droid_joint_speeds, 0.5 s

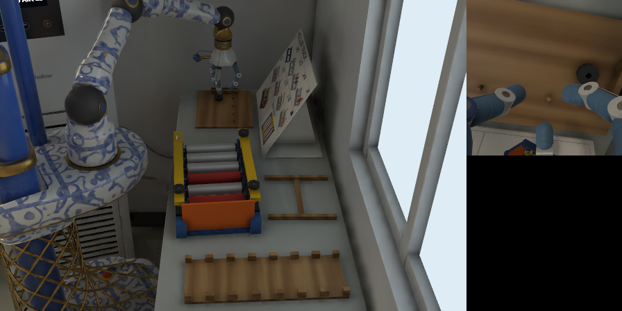R joints -47 53 -53 77 43 71 -49, 587 162 99, -1 0 -100, 76 64 0, 41, tips 0 -29 147, 25 14 146, -25 15 147. Torso joints 492. Base. Camera -302 -1437 1071, 41 71 -57, 87 -50 0

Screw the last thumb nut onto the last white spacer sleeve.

[0.11, 0.12, 0.30, -0.33, -0.15, -0.01, -0.90, 0.71, 0.000, 0.000, 0.000, 0.000, 0.000, 0.000, 0.000, 0.000, 0.000, 0.000, 0.000, 0.000, 0.000]
